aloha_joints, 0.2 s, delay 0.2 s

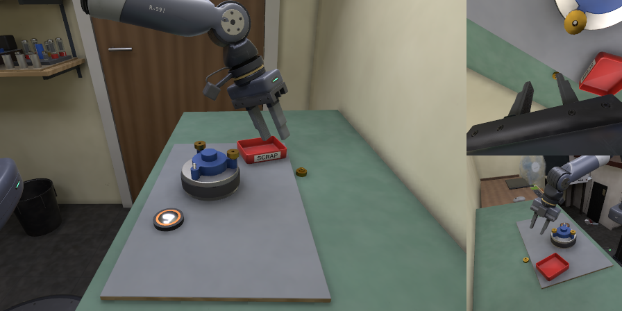R joints 6 55 50 -11 53 -29, 735 -106 127, 35 -19 -91, -40 85 -33, 42. Torso joints 480. Camera 496 -612 365, 25 85 -46, 95 -30 -3
[0.106, 0.962, 0.869, -0.193, 0.932, -0.499, 0.38, 0.480]

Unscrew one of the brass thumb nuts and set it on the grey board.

[0.054, 1.104, 0.684, -0.289, 0.829, 0.146, 0.38, 0.480]
